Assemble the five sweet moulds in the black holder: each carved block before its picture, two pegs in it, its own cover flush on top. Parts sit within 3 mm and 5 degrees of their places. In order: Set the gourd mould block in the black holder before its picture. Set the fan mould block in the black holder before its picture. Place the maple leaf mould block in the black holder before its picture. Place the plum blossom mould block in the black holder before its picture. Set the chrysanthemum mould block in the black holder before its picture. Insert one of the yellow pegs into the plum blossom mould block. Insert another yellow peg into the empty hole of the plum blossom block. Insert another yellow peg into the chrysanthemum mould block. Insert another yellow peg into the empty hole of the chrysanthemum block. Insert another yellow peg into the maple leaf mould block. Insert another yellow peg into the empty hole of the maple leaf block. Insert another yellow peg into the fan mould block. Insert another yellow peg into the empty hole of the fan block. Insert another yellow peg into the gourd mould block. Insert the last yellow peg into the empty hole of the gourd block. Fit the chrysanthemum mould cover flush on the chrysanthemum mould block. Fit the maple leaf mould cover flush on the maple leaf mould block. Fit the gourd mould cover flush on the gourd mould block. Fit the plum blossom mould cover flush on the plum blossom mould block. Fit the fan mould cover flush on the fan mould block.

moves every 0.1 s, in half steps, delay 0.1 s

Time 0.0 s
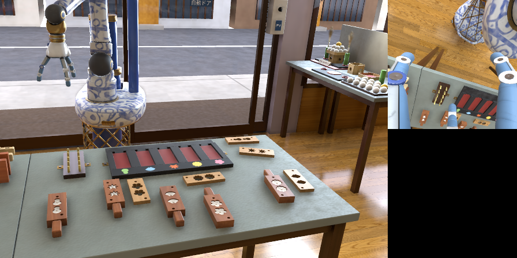C522 R368605625500600499599501516142t500418647i571541647m429541647e390520701

hold
R500498500t500506500i495497500m505497500
R500494500t500512500i490494500m510494500
Rt500511500i490494500m510494500
Rt500509499i491495499m509495499
Rt500506500i491495500m509495500
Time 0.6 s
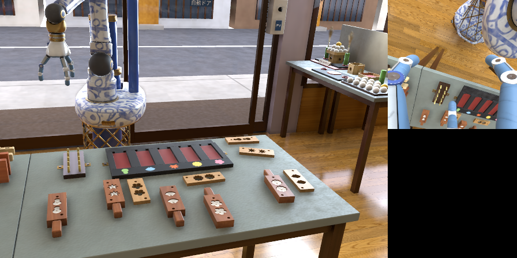C522 R368604625500600499599501516130t500427647i563536647m437536647e390520701

Rt500505500i490495500m510495500
Rt500506500i490494500m510494500
R500498500t500507500i490494500m510494500
R500488500t500508500i496498500m504498500e500488500
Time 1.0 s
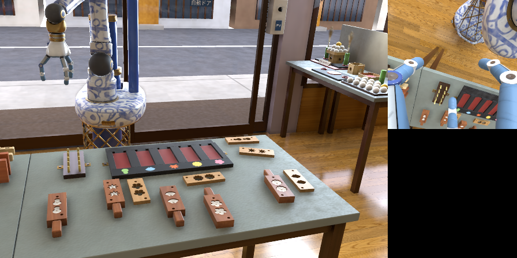C522 R368604625500600499599501516105t500436647i551530647m449530647e390520701

R500472500t500508500i496498500m504498500e500472500
R500456500t500508500e500460500
R500446500t500500501i494496500m506496500e499458503
R500448500t500510500i481489497m519489497e501458502
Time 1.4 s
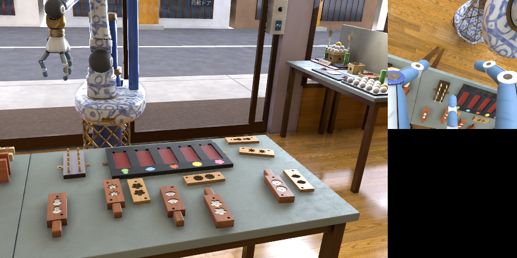C522 R368599625500600499599501516089t500446647i545526647m455526647e390515701

R500454500t500501500i500499500m500499500e500458500
R500460500t500503499i504502500m496502500e499458498
R500462500e499458498
R500462500e501458497
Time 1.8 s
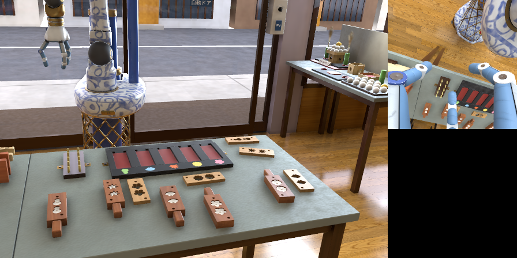C522 R368588625500600499599501516077t500450647i539522647m461522647e390506702

R500470500e500458496
Ri501501500m499501500e500474496
hold
hold
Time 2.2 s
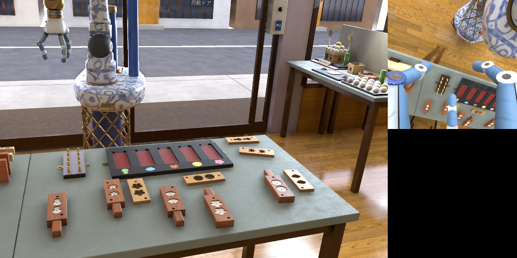C522 R368583625500600499599501516083t500450646i543524646m457524646e390498701

hold
hold
hold
B504501502
B511503504
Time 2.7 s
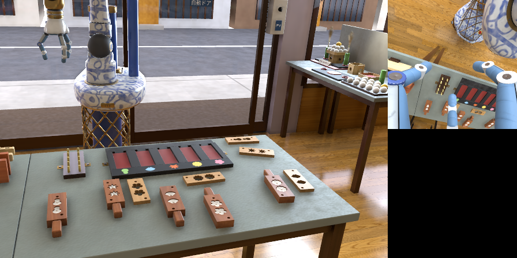C522 R368583625500600499599501516084t500450646i543525646m457525646e390498701

B519506507
B525509510
B532511514
B537513516
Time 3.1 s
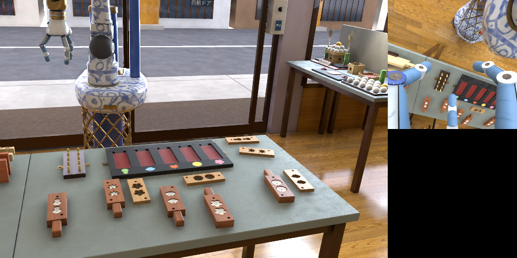C522 R374583617500600499598500518084t500450646i543525646m457525646e394498695

B542514517
B545515518
B547516519
B546516520
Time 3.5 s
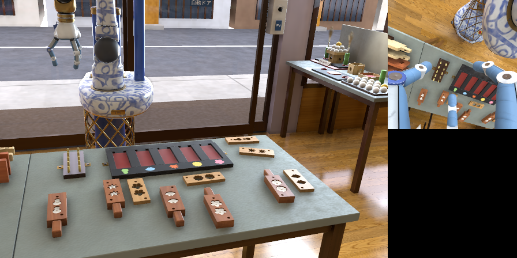C522 R388583599500600499597500523084t500450646i543525646m457525646e403498679

B545516519
B543514518
B540513516
B536512515
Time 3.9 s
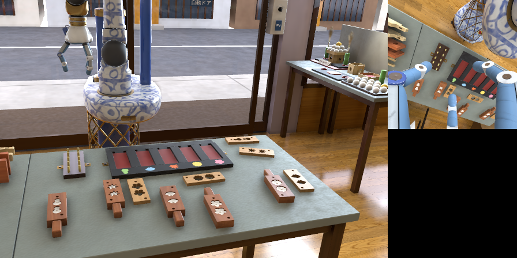C522 R402583584500600499596501528084t500450646i543525646m457525646e414498662

R498498501 B530510512
B523508510
B515505506
B508502503
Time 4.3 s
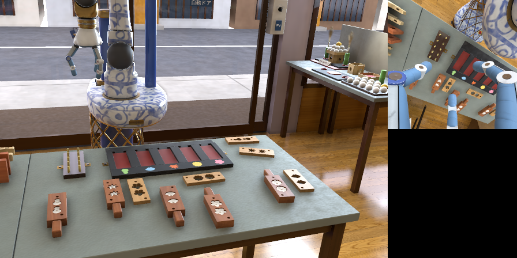C522 R414583571500600499595501532084t500450646i543525646m457525646e423498651

hold
hold
hold
hold
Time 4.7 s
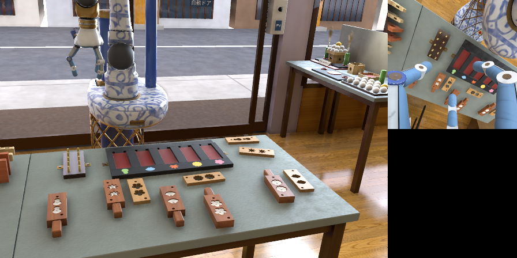C522 R414583570500600499595501532084t500450646i543525646m457525646e424498649

hold
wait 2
R499500494
R498500479501500502500
R497500459500500504500
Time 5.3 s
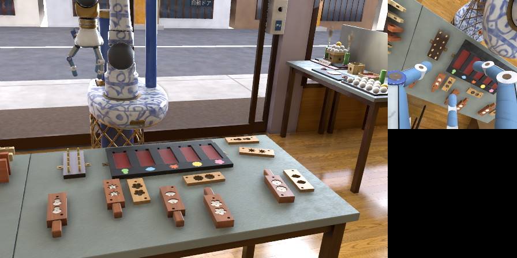C522 R414583570500600499595501532084t500450646i543525646m457525646e424498649

R495500437500500504500
R493504420500500504500
R493512404500500504500
R495524390498500505500
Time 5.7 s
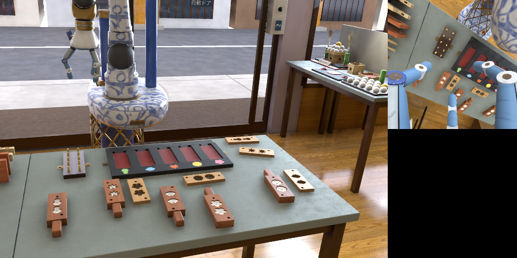C522 R413583558497600500595503532084t500450646i543525646m457525646e425499636

R495534381498500505500e501530385
R494548375498498505500e496542378
R495564372e494556375
R500576374e493568378
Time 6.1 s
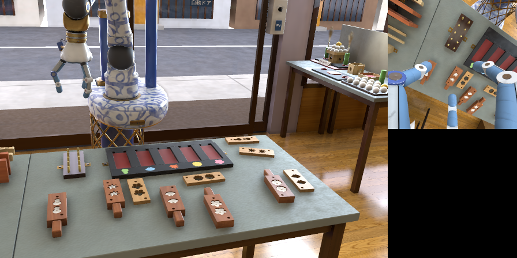C522 R412590534493600501594506533084t500450646i543525646m457525646e425505611

R501588380497500499500e488580382
R498600388498500496500
R499604402
R497604416495500496500
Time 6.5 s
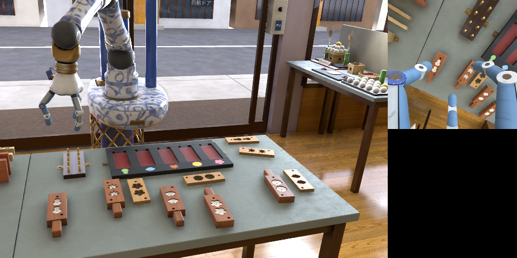C522 R412608509494600502594505533084t500450646i543525646m457525646e423522586

R498600431495500496500
R497596445497502495500
R498584458497502495500
R498566470497502495500
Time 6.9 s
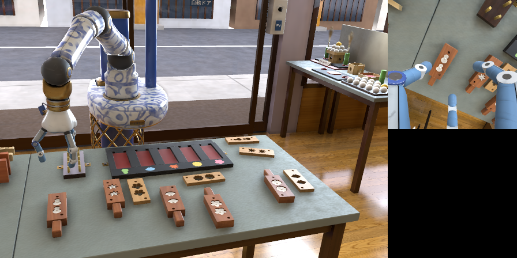C522 R412629494497600502594502533084t500450646i543525646m457525646e421542570

R498548479
R498530488496502497500
hold
R500502500
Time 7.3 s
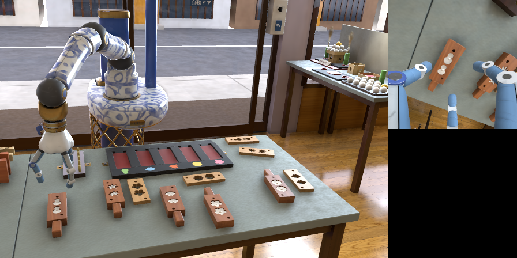C522 R412640489499600501595500532084t500450646i543525646m457525646e419552566

hold
hold
R501510497
R501526493
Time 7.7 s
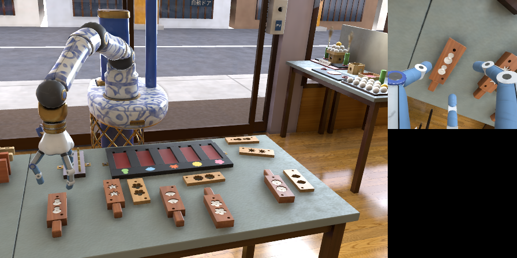C522 R412641489500600500595500531084t500450646i543525646m457525646e419552566

R504548487
R505560484500498500500
R504552487
R501534493
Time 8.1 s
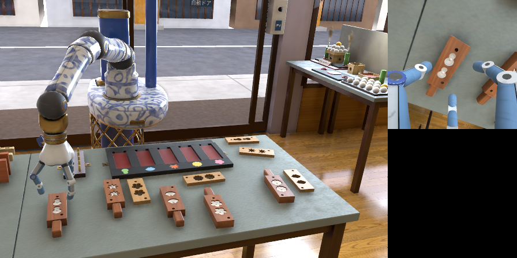C522 R412650486500600500595500532084t500450646i543525646m457525646e419560563

R501516497
R501508497
hold
hold
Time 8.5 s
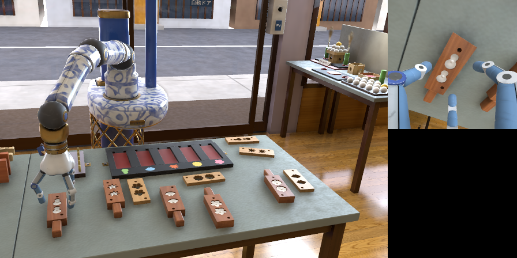C522 R413655485500600500595500532084t500450646i543525646m457525646e419565562

hold
hold
R498512501
R499524503
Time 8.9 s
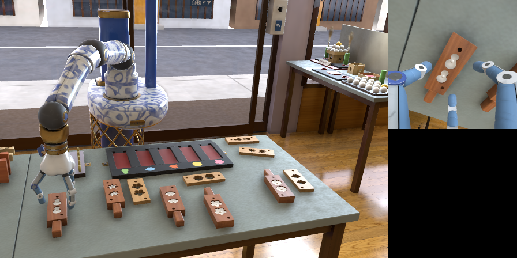C522 R413655485500600500595500532084t500450646i543525646m457525646e419565562

R499530503
R500526500
R500516500
R500506500
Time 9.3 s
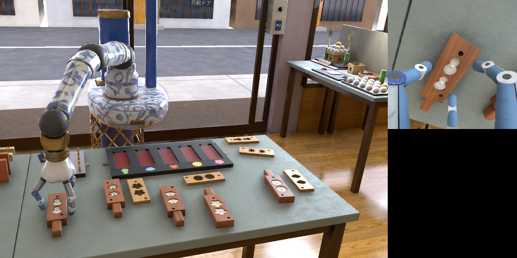C522 R413661486500600500595500532084t500450646i543525646m457525646e419568562

hold
hold
Rt500506500i495497500m505497500
Rt500511500i490494500m510494500
Rt500512500i490494500m510494500
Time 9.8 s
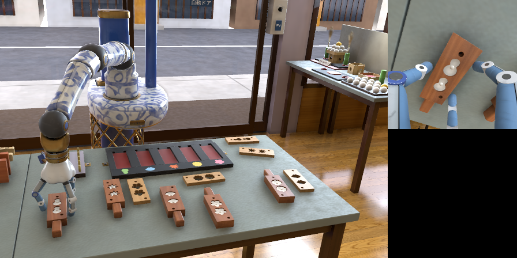C522 R413661485500600500595500532082t500451646i543525647m457525647e419568561

Rt500501500i490494500m510494500
Rt500502499i498498499m502498499
Rt500506498i496496498m504496498
Rt500512498i495495498m505495498
Rt500511498
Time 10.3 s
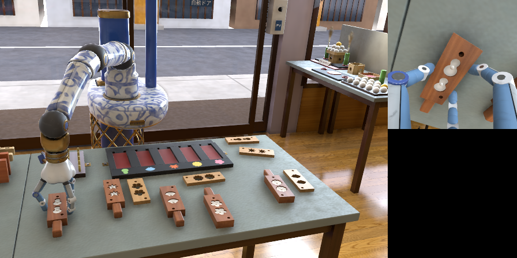C522 R413661486500600500595500532065t500456646i533521646m467521646e419568561

R500492500t500513498i493492498m507492498
R500480500i494492498
R500466504t500511498i495491498m506491498
R502454512500502500500
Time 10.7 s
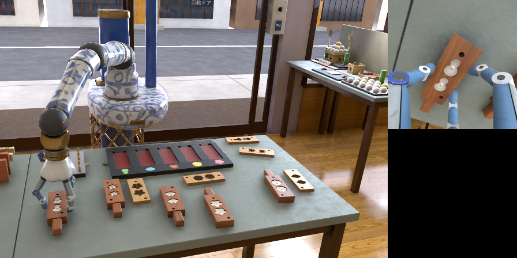C522 R413658486500600500595500532063t500457646i532520646m468520646e419567562

R508452523500508500500m504491498
R512460536501516502500
R514472545501526502500
R515482551500536500500i496491499m503491499
